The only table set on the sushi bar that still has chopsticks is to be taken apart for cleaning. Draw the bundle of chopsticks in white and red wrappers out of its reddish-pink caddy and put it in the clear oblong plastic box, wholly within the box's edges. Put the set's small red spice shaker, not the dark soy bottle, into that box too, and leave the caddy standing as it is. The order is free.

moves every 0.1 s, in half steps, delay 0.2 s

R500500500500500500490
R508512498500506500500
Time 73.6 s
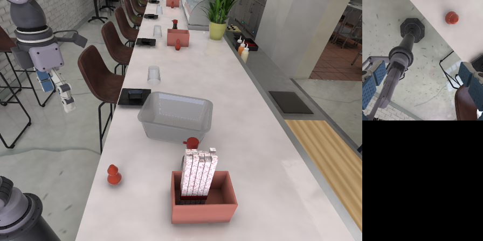C540 R427575355500600500575500434106

R519530493501516498478
R530552488503526495500
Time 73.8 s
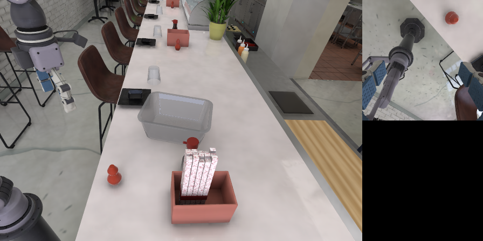C540 R427575355500600500575500433103

R540566485503530495489
R547576483503536495500
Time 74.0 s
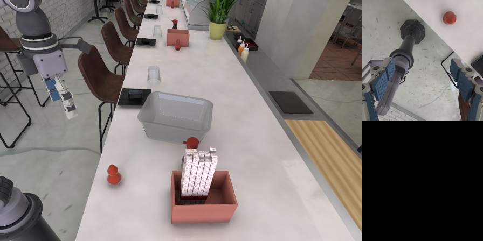C540 R430579354501600500569500428084

R555584481502544493492
R558588478502548493500
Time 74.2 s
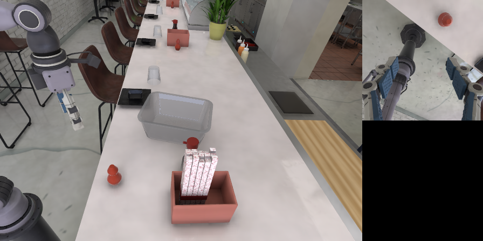C540 R434587353503600501560499420074

R560586478504550493496
R555582481504546493500
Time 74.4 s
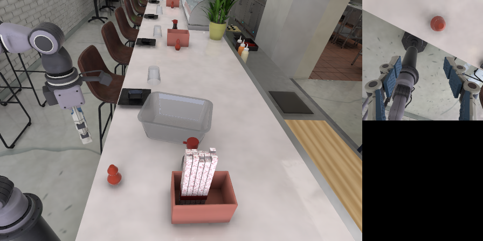C540 R440597350505600501545499411067

R546576486502536493500
R532566489501524496500
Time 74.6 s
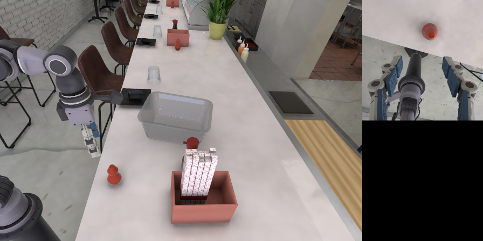C540 R447606348508600502528500404063

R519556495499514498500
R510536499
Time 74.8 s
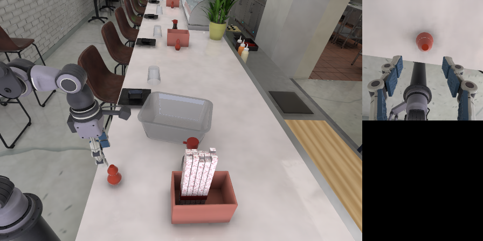C540 R451614347510599502516500401063

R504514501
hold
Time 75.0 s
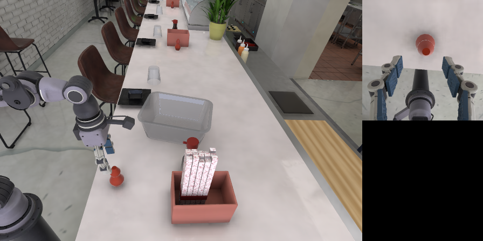C540 R453620346511599501512500401063

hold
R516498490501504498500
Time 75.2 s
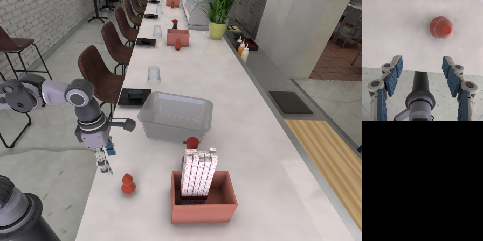C540 R453621346511599501512500401063

R532498481501508498500
R545498474501510498500
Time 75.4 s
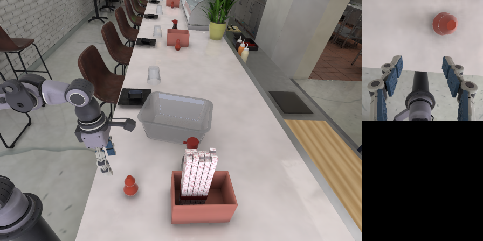C540 R453621346511599501512500401063

R550498472501510496500
R545498474501510496500
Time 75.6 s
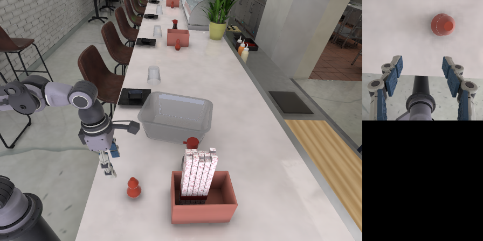C540 R458620344512599501509500400063

R534498480499508498500
R520498488
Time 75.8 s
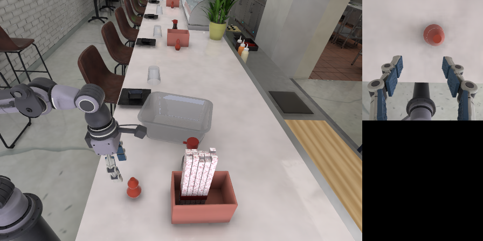C540 R463620340514599501505501400063

hold
hold
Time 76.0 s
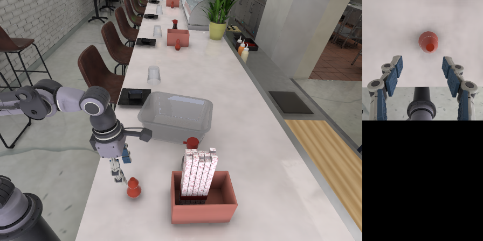C540 R466620338514599501502500400063

hold
R507500496499502498500
R516502490
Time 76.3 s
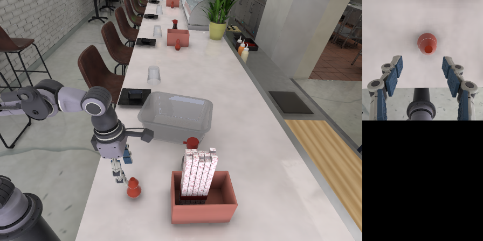C540 R467620338514599501502500400063

R519502487501502496500
R516500490501502496500
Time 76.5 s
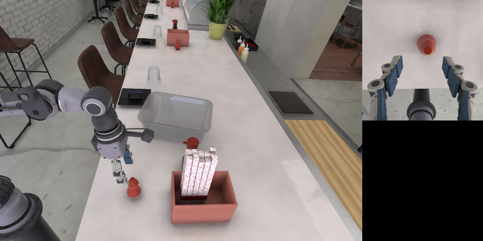C540 R468620338515599500501500400063

R509500494499502498500
hold
